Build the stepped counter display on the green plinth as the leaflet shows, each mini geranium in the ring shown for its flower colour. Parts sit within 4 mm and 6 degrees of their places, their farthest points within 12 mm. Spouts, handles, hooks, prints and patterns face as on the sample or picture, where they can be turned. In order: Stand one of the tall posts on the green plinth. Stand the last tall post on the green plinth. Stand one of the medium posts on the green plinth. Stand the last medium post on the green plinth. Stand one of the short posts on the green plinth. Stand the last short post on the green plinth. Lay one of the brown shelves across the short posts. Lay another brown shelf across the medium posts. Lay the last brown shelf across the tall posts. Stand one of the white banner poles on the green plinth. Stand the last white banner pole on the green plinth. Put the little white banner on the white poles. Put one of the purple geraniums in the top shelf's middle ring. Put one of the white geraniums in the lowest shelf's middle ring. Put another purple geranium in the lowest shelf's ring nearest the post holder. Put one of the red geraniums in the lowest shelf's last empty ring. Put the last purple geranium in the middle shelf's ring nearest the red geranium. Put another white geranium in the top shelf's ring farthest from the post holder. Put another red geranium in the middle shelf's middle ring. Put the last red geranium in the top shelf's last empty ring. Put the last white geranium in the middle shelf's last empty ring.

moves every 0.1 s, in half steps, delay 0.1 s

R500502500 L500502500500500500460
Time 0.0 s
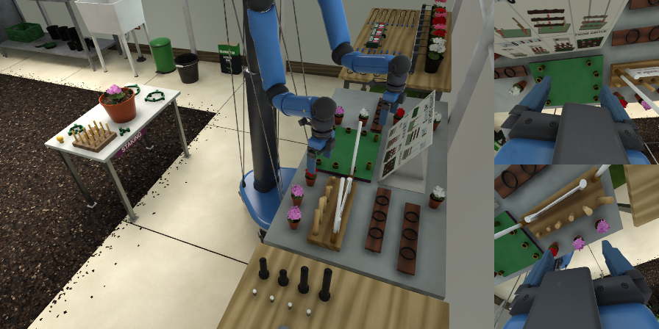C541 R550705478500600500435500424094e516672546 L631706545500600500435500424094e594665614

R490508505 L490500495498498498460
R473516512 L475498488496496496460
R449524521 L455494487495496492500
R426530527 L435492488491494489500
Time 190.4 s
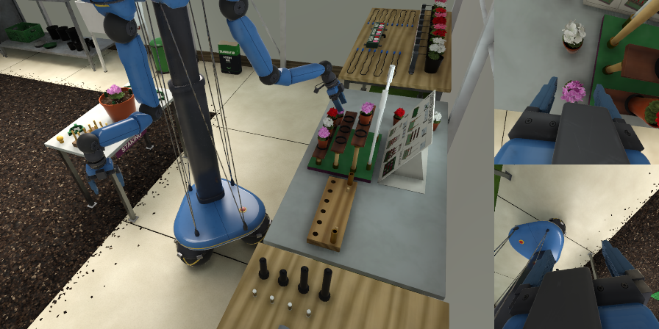C541 R341736493500600500407500464094e381690562 L608747636544588481459500409072e511683613

L500538500500500500496
L500550500
L500556500
L498558500
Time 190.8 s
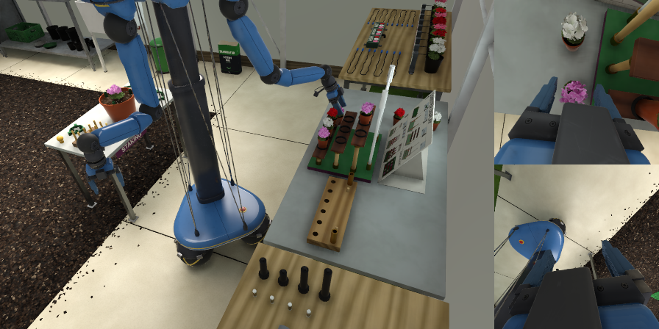C541 R341736493500600500407500464094e381690562 L608754636544588481459500409072e513682614

L500558502500500500496
L500550502
L500538502500498500496
L500522500
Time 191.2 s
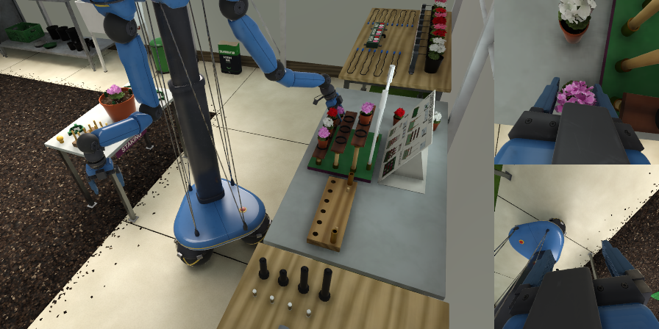C541 R341736493500600500407500464094e381690562 L608766636544588480459500409064e518679616

L500508500500500500496
hold
L500502500500500500496
hold
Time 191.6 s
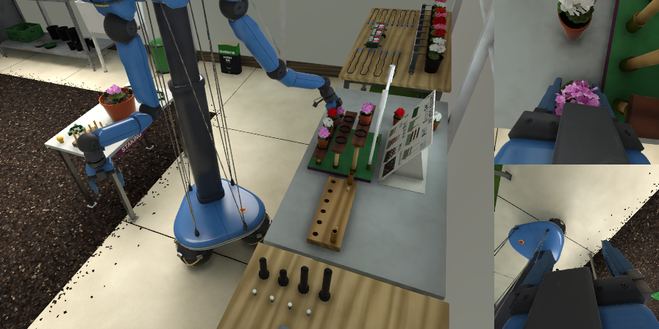C541 R341736493500600500407500464094e381690562 L608769636544588480460500408056e520678617

L500504500500500500496
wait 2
L500484500
L500464500500502500500
L500442496500506500500
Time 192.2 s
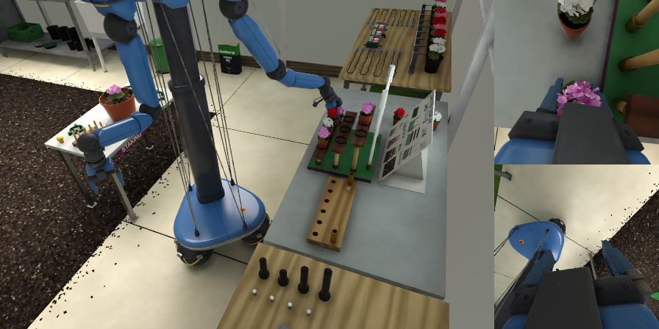C541 R341736493500600500407500464094e381690562 L607767636544588480460499408052e518679616

L497424490500510500500
L493416480500512500500
L490414469500512500500
L489418457500512500500
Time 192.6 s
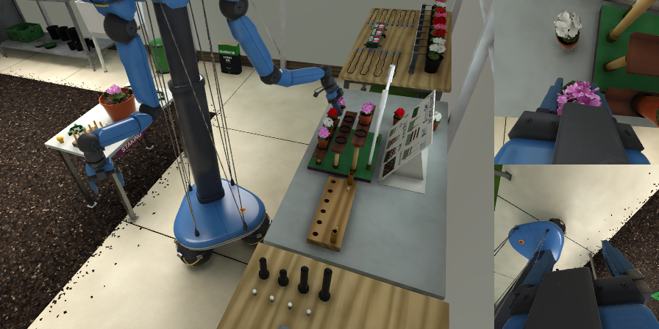C541 R341736493500600500407500464094e381690562 L607751634543588478454500411052e511683613

L491422447498512500500
L498430438498510500500
L505438428498510500500
L509454418500512500500
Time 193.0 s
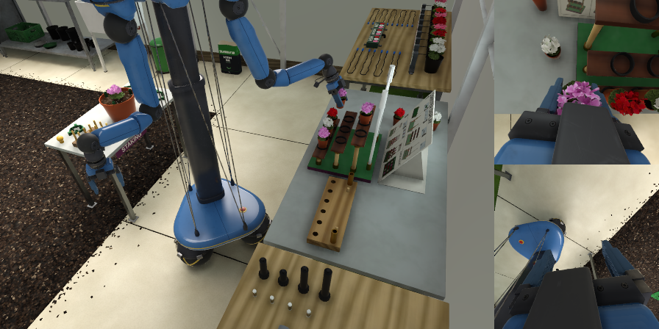C541 R341736493500600500407500464094e381690562 L605733623541588475447500415052e507685608

L514470413500512500500
L516490411498510500500
L516508415498508500500
L510522437498506500500
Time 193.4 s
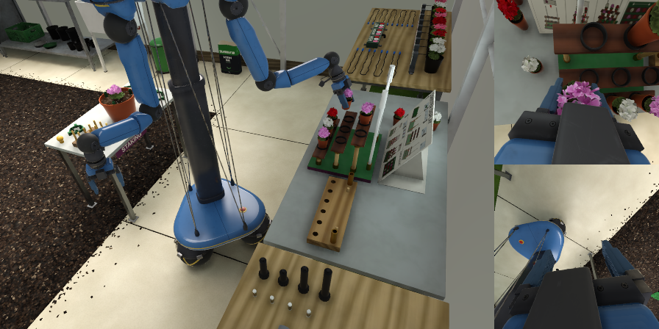C541 R341736493500600500407500464094e381690562 L607726604538588471440500420052e507685603

L505528462500506500500
L503520484
hold
hold
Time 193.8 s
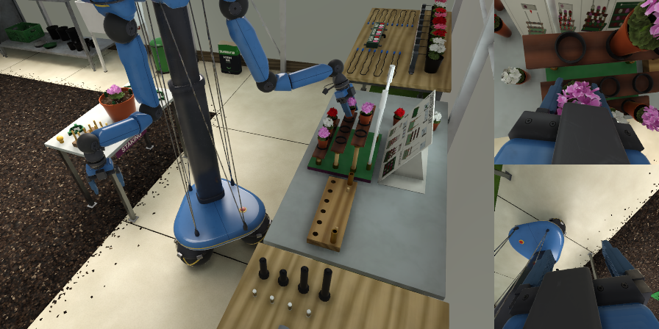C541 R341736493500600500407500464094e381690562 L609730594537588470437500422052e508685601

hold
L500510500
L500520500
L500524500
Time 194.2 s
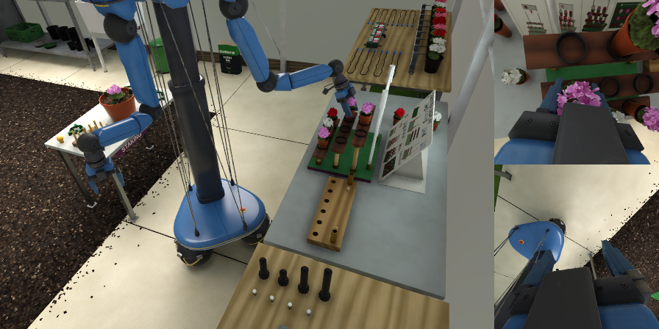C541 R341736493500600500407500464094e381690562 L609731594537588470437500422052e508685601

L500520500
L500512500
hold
hold
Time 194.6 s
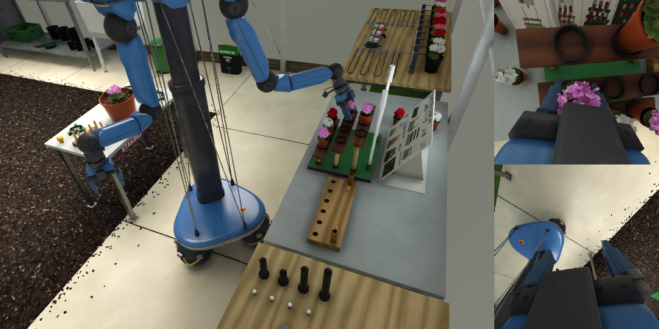C541 R341736493500600500407500464094e381690562 L609735594537588470437500422052e508685601

L500502500500500498516
hold
hold
hold
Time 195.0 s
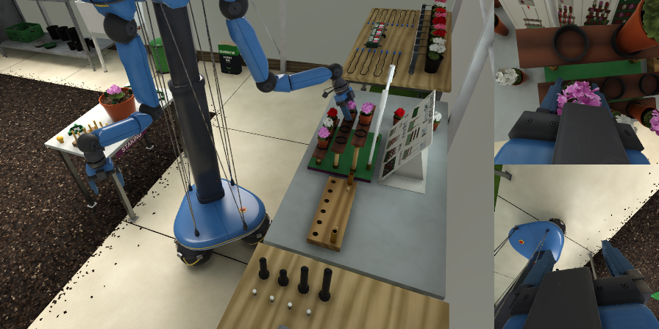C541 R341736493500600500407500464094e381690562 L609735594538588470437500422054e508686601

hold
hold
L500498502
L500480502
L500460500
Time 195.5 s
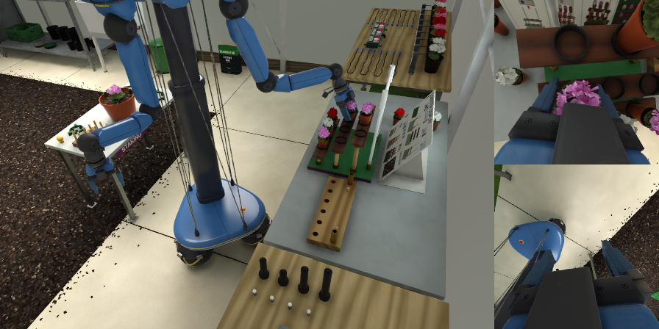C541 R341736493500600500407500464094e381690562 L609735594538588470437500422068e508686601

L500438500
L498424500
L496426496500498502500
L489436491500498502504
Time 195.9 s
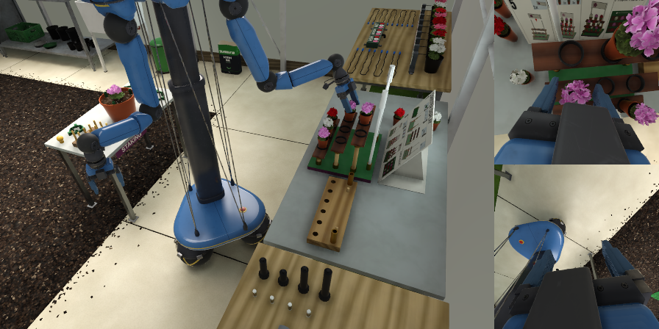C541 R341736493500600500407500464094e381690562 L609721594538587470437501422068e509685601

L468444474500496502500
L445452456502494502500
L429460447502494502500
L424466441502494504500
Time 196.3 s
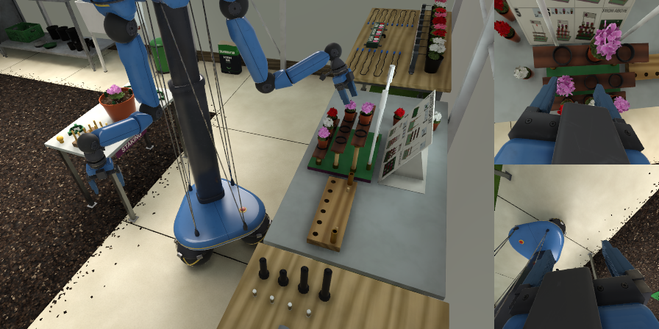C541 R341736493500600500407500464094e381690562 L602708589538588472440500420072e505686599

L422476439502492504500
L420482437502492504500
L420488435500494504500
L420490435500494504500
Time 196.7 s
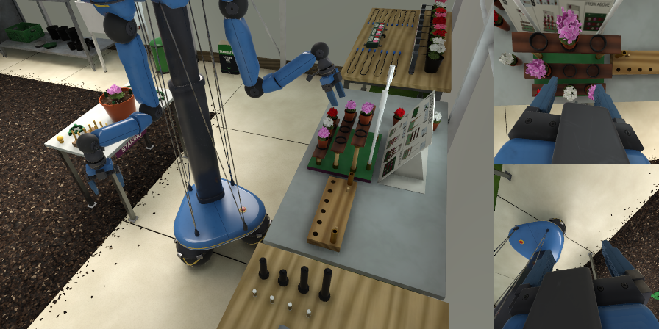C541 R341736493500600500407500464094e381690562 L584701575537590476445500416072e493689596

L420490437502494504500
L418490436502494504500
L422488439500494502500
L428488441500494502500
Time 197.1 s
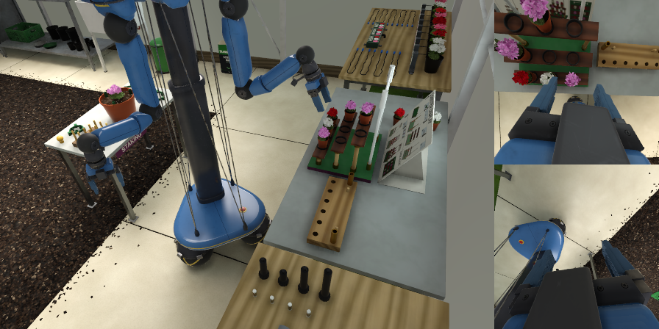C541 R341736493500600500407500464094e381690562 L566698561536591479450500414072e482690596

L445492452500496504500
L464496466500498504500
L483500483500498502500
hold
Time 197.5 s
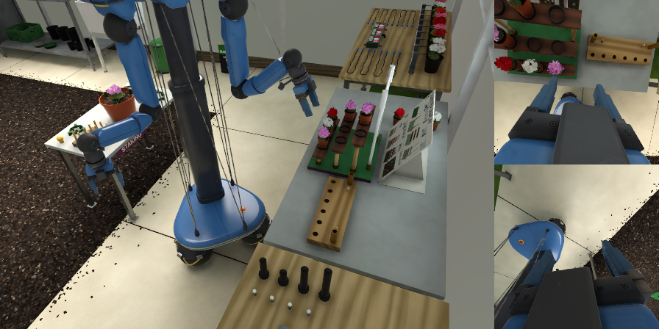C541 R341736493500600500407500464094e381690562 L554695550536591481453500412072e479690597

L500504500
hold
hold
B500503501
B500508502
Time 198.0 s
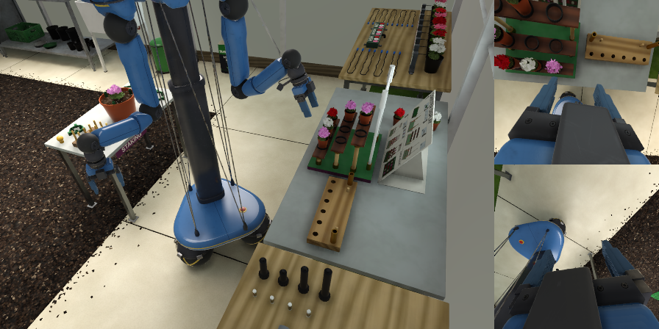C541 R341736493500600500407500464094e381690562 L553695550536591481453500412072e479690597

L502502500 B500514504
B500520505
B500525507
B500530508
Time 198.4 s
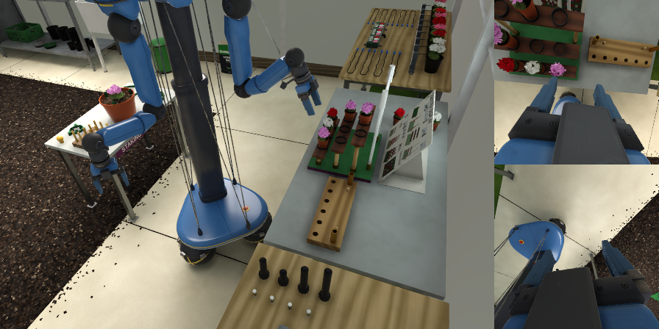C541 R347736494500600500407500463094e387690563 L558695553536591481454500411072e484690600

B500535509
B500539510
B500543512
B500546513
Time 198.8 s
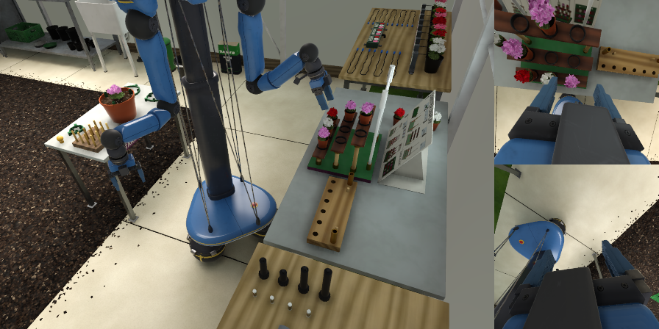C541 R364736498500600500408500460094e402690568 L574695563536591482457500410072e498690607

B500550513
B500553514
B500556515
B500557516
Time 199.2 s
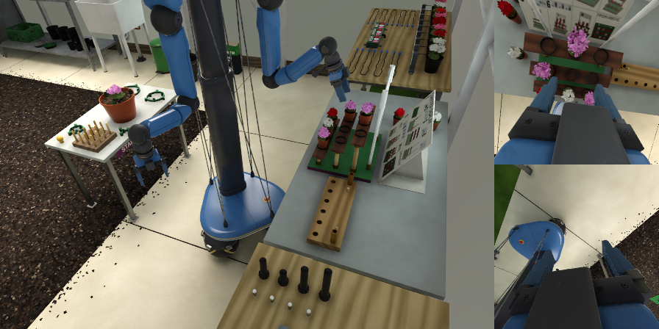C541 R389736504500600500410500456094e424690575 L596695577537591484461500408072e518690619

B500558516
B500559516
B499560516
B499559516
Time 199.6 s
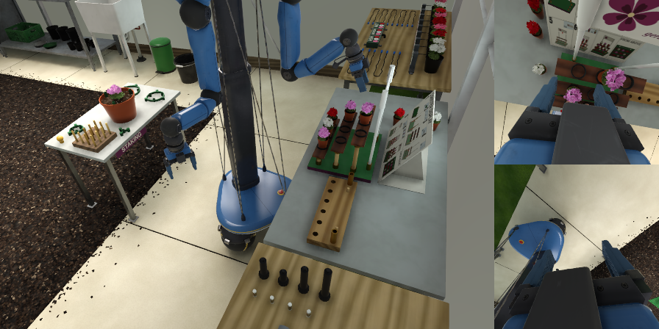C541 R418736512500600500412500452094e449690585 L621695596538591486465500406072e541690633

B500558516
B500557515
B500555514
B500553514
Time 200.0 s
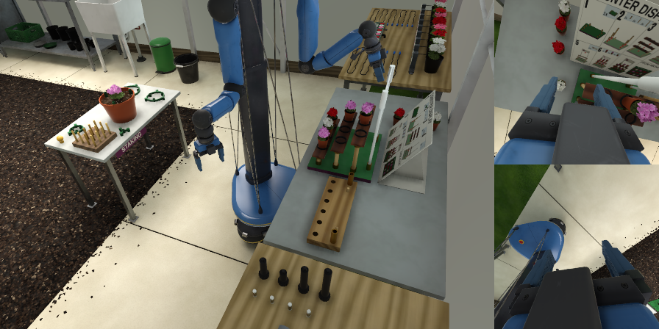C541 R447736522500600500415500448094e474690596 L645695616538591487470499405072e564690649

B500550514
B500546513
B500542512
B500539510
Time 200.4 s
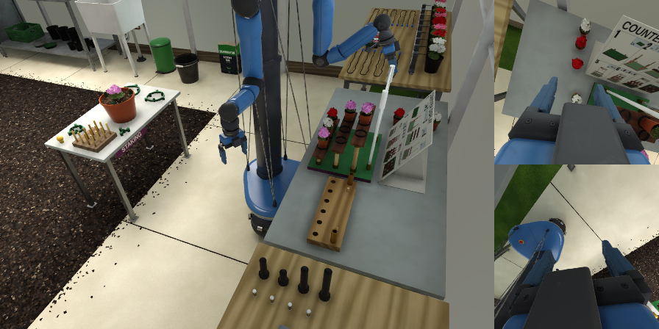C541 R471736532500600500417500444094e495690607 L665695634539592489474499403072e582690664

B500534509
B500529508
B500524507
B500519505
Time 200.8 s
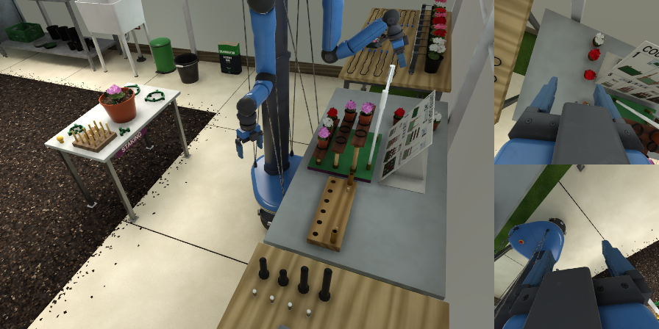C541 R487736539500600500419500442094e509690615 L678695647539592490477499403072e595690674

B500513503
B500508502
hold
hold
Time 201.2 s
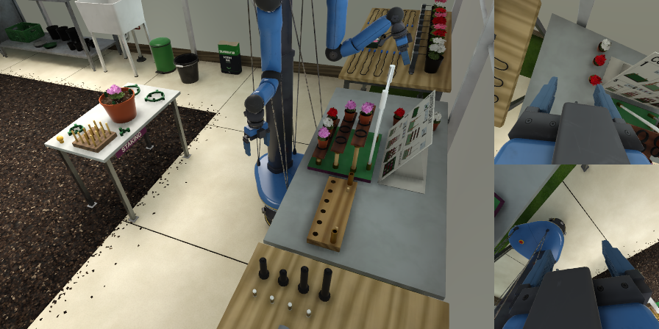C541 R494736542500600500419500441094e514690618 L684695652539592490478499402072e600690678

L485512487500506500500
L472524476500512500500
L460540467500518502500
L449554459500522502500
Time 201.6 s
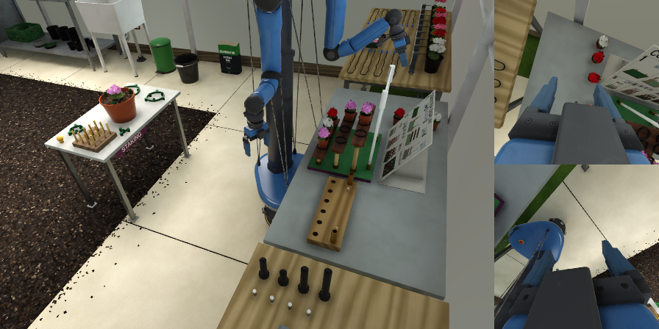C541 R494736542500600500419500441094e514690618 L680698649539592489474500404072e596690680

L441562456500526500500
L437566460500528500500
L434570464498528500500
L434572468498528498500
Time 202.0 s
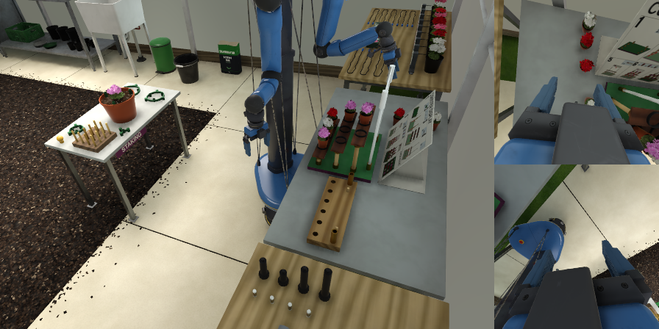C541 R494736542500600500419500441094e514690618 L668711640535592483456500410072e584688688

L434572472498528498500
L434572474496528496500
L436574474494528496500
L436574474494528496500
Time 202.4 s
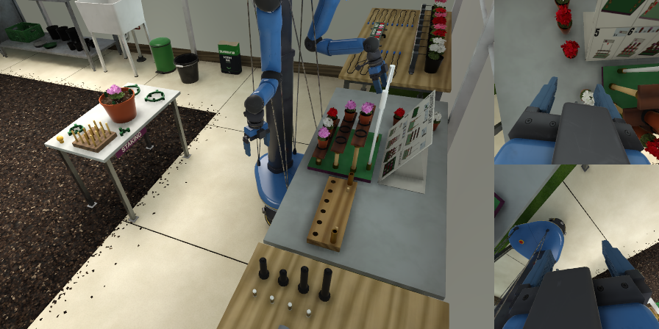C541 R494736542500600500419500441094e514690618 L653726633533591474438500422072e574683701

L442572474494526496500
L447568476494524496500
L463556484494520498500
L481540491496512500500
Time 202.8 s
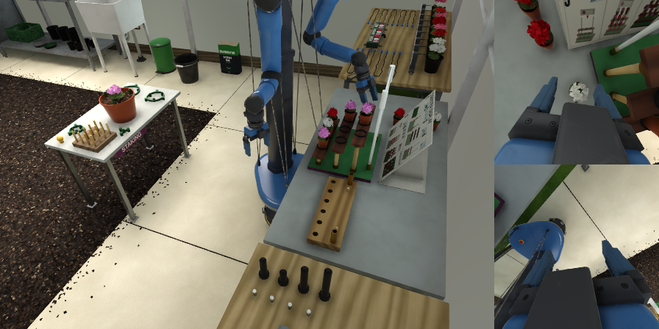C541 R494736542500600500419500441094e514690618 L640742628530589464423500436072e575680712

L490522497498506500500
hold
hold
hold
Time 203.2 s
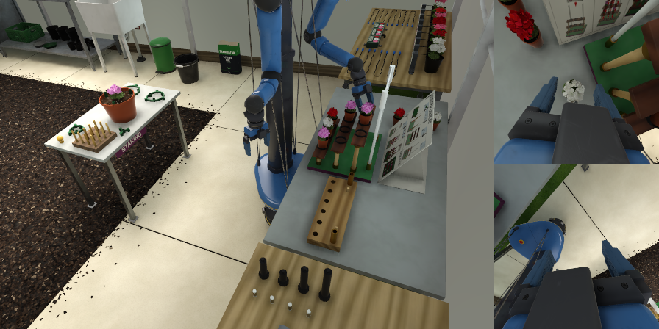C541 R494736542500600500419500441094e514690618 L637747627528588461419499441072e575679713

L502520500
L502540500500500500496
L502550500
L502556500
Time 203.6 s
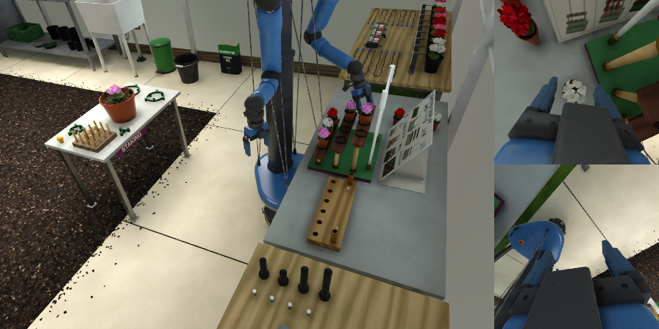C541 R494736542500600500419500441094e514690618 L637753627528588461419499441072e576680712

L500560500
L500558500500500500496
L500550500500500500496
L500540502500500500496
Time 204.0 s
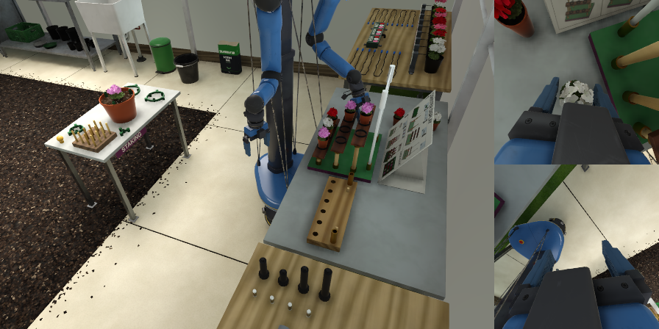C541 R494736542500600500419500441094e514690618 L638765627528588461419499441063e578682709

L500522502500500500496
L500508500500500500496
L500502500500500500496
L500502500500500500496
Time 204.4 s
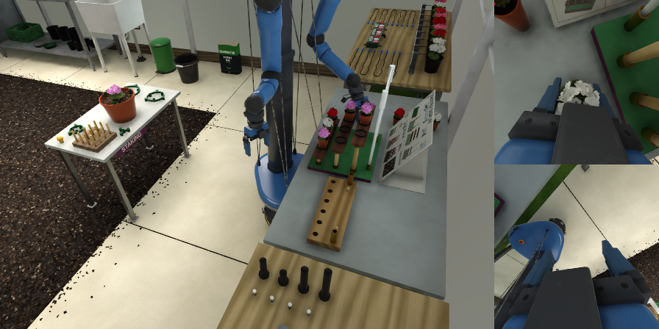C541 R494736542500600500419500441094e514690618 L638769627528588461419499441056e579683708

L500502500500500500496
L500502500500500500496
hold
L500502500500500500496
L500498500
L500484500
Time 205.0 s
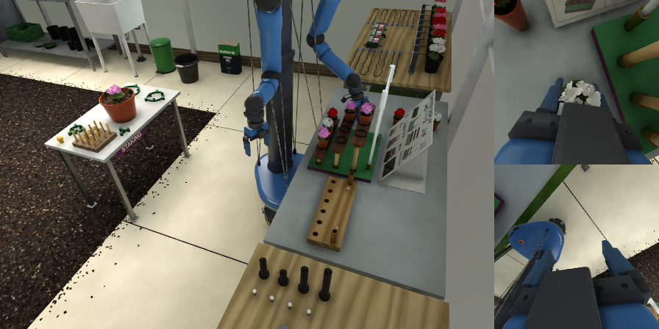C541 R494736542500600500419500441094e514690618 L637769627528588461419499441051e579683708

L500468500
L500450498
L500434496
L499422492
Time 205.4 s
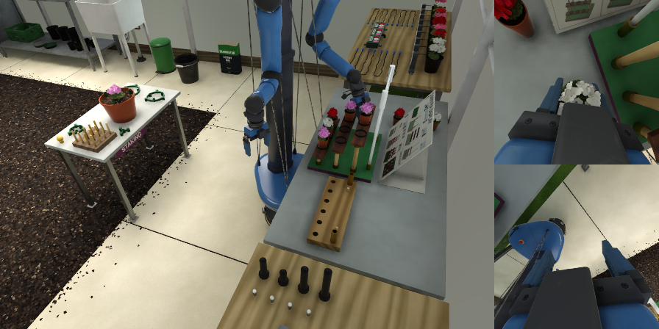C541 R494736542500600500419500441094e514690618 L638761627528588461419499441051e577681710

L499416488
L497416484500498500500
L497416482
L496418476
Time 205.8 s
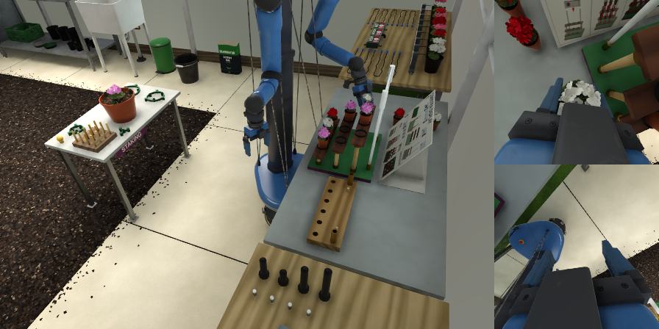C541 R494736542500600500419500441094e514690618 L637743624529588461420500440051e577680713

L494420470
L491424459
L487432451
L484442441
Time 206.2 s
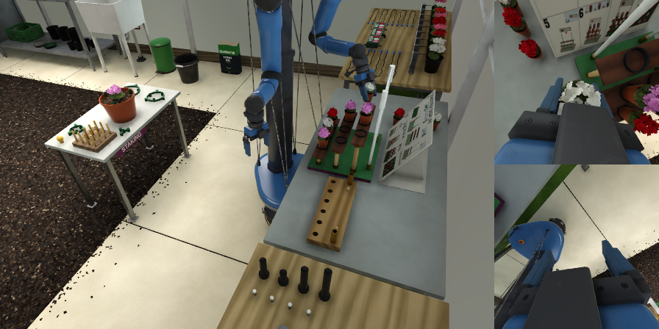C541 R494736542500600500419500441094e514690618 L636724618529588461420500440051e584682712

L481452431
L479468422
L479482418500502500500
L479496418
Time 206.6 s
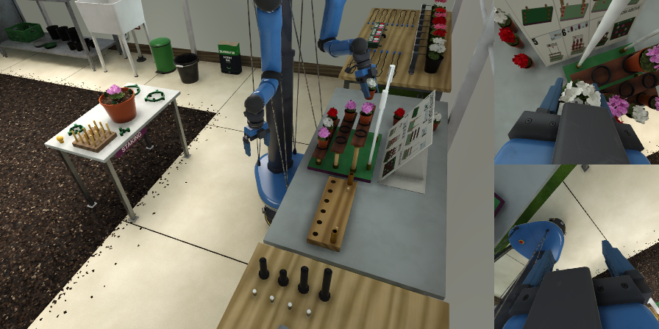C541 R494736542500600500419500441094e514690618 L631713603529588461420500440051e595688699

L479510424
L485522447
L492526469
L497518488
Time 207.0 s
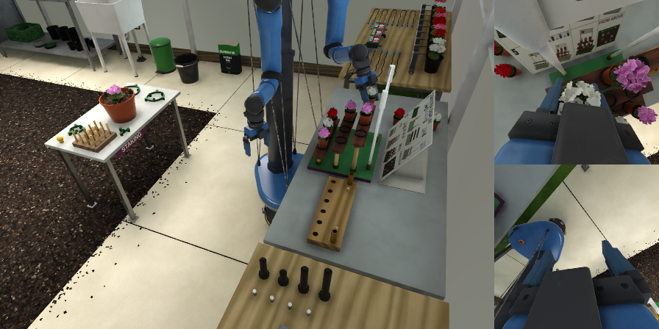C541 R494736542500600500419500441094e514690618 L627714587529588461420500440051e599690684

hold
hold
hold
L500512502
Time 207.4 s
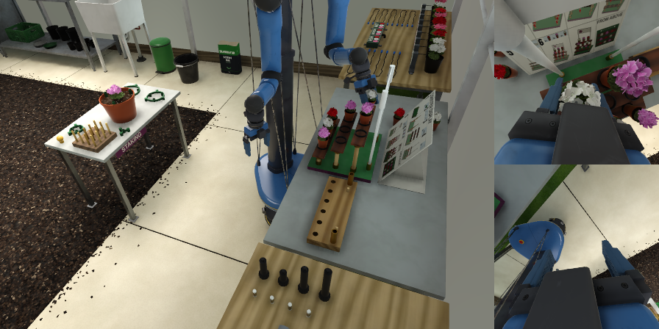C541 R494736542500600500419500441094e514690618 L627716585529588461420500441051e599690684

L500522502
L500524502
L498522502
L498514500
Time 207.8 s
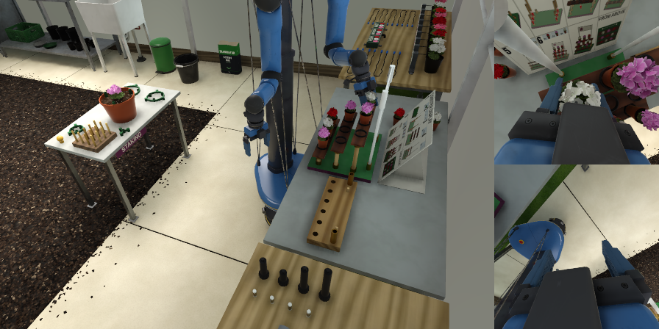C541 R494736542500600500419500441094e514690618 L627720585529588461420500441051e599690685

hold
L500502500
hold
hold
hold
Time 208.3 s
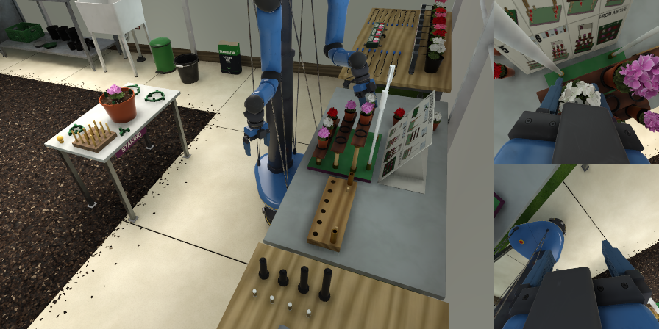C541 R494736542500600500419500441094e514690618 L627721585528588461420500441051e599690685

hold
L502502502
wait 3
L500502500500500500516
hold
hold
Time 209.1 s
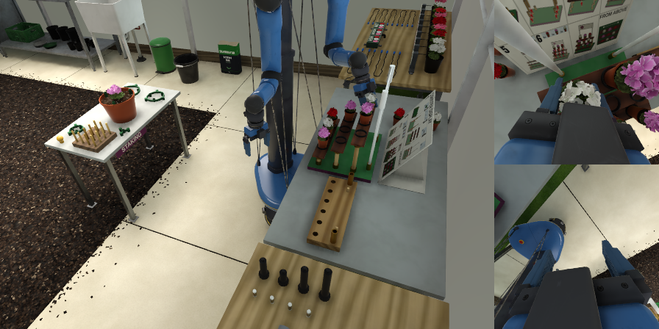C541 R494736542500600500419500441094e514690618 L627721586528588461420500441051e599690686

hold
hold
hold
L500492500
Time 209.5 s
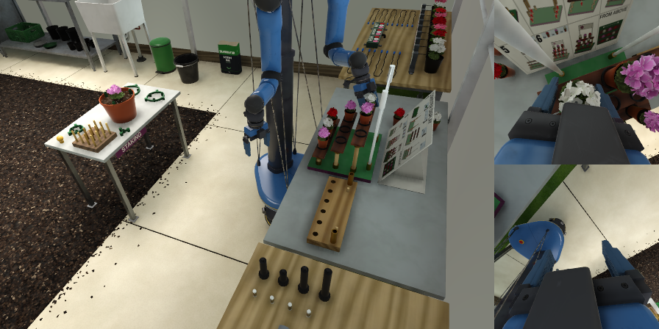C541 R494736542500600500419500441094e514690618 L627721586528588461420500441067e599690686

L500470500
L500446500
L500428500
L502424504500500500504
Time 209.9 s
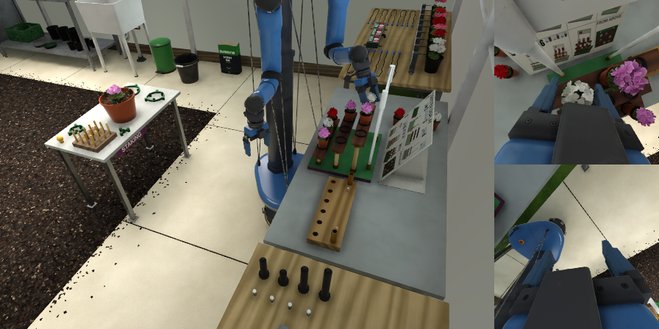C541 R494736542500600500419500441094e514690618 L627712586528587461420500441067e599690684

L503432510
L508444527502500500500
L515456547504498502500
L522476558
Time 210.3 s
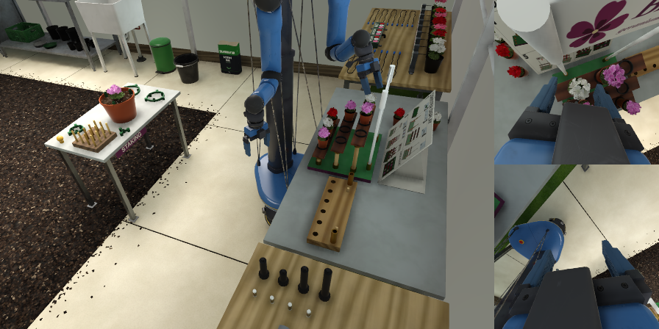C541 R494736542500600500419500441094e514690618 L628697590528588461420500441071e600690679

L530498556502500502500
L545520553504500502500
L557540550506498502500
L565556546506498502500
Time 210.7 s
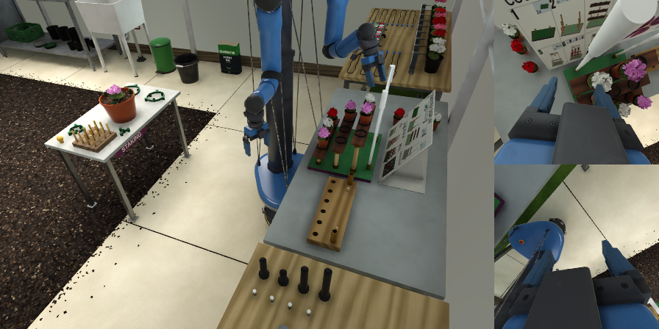C541 R494736542500600500419500441094e514690618 L637698602526589464420499440071e598690686

L569568543504498502500
L572572539504498502500
L572574537506500502500
L572576533506500502500
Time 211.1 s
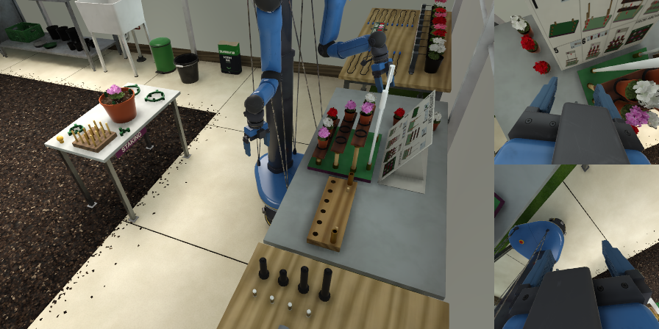C541 R494736542500600500419500441094e514690618 L652713612524591467420499439071e592689690

L572576531506500504500
L572576529506500504500
L572576527506500502500
L569578523508502503500
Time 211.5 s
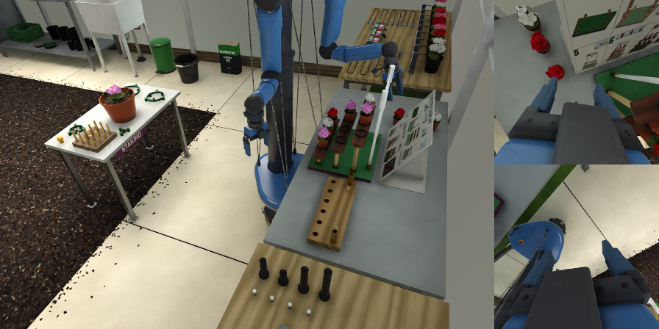C541 R494736542500600500419500441094e514690618 L668729618521593471420499440071e593690684

L563580518508502503500
L549572513506500502500
L528558508504500502500
L512538503
